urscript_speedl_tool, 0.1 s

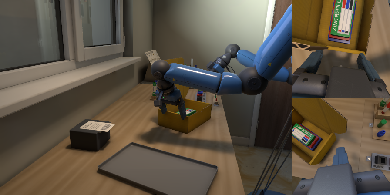R 306 253 1201, -65 76 0, -6 -5 100, 0. L 120 328 923, 29 89 35, 77 1 -64, 89. Base. Camera 414, 0 27 96, 100 -1 0

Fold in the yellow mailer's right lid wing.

speedl(in_tool([0.121, 0.175, 0.128, 0.35, 0.78, -0.09]), a=5) # right
rq_move(255) # right
speedl(in_tool([0.000, 0.000, 0.000, 0.00, 0.00, 0.00]), a=5) # left
rq_move(12) # left
set_base([0.000, 0.000, 0.00])
